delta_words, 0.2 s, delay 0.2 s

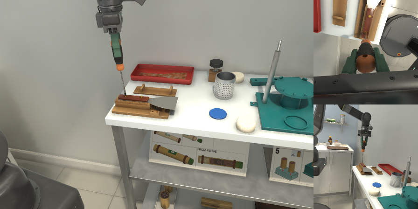R -134 276 688, 0 100 0, 7 0 -100, 31. Base. Camera 492, -3 58 82, 100 5 0

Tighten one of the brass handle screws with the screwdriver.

R right 1 down 2 away 2 cw 53 close 9 B500500500
